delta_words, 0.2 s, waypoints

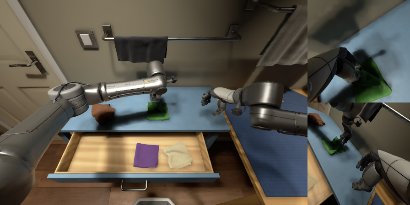R 263 464 394, -6 99 11, -47 -12 87, 47, tips 13 19 134, 25 82 135, 7 82 135, -11 83 132. L 21 551 499, 5 92 -38, 13 -39 -91, 0, tips 18 -44 133, 25 -59 135, 7 -58 134, -11 -53 132. Base. Head 0 47. Camera 1412, 0 73 68, 100 0 0

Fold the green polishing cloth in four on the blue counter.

R right 0 open 1t500500500r500500500 L up 16 near 9 tipaway 3 ccw 1 tipleft 1t500492497i499507497m500502499r500500500 B500500500 E499500
